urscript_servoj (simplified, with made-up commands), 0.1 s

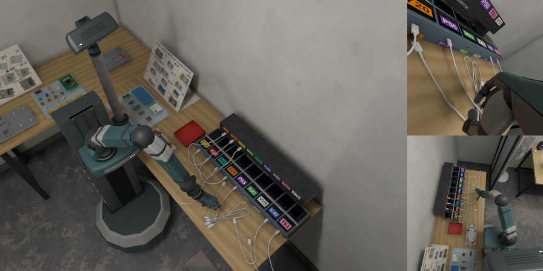R joints -28 52 103 -13 -11, 578 280 43, 8 -9 -99, 81 59 1, 7, tips 18 31 106, 18 63 108, 7 43 74. Torso joints 711. Base. Camera 1123 -144 1703, -46 34 -82, 63 78 -3
servoj([-0.4807, 0.9010, 1.8044, -0.2298, -0.1919])
rq_move(238)
set_thumb([0.018, 0.031, 0.106])
set_index([0.018, 0.063, 0.108])
set_middle([0.007, 0.043, 0.074])
set_torso([0.711])
set_base([0.000, 0.000, 0.0000])

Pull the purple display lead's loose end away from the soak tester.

servoj([-0.4771, 0.8972, 1.8078, -0.2229, -0.2245])
set_base([0.000, 0.000, 0.0005])
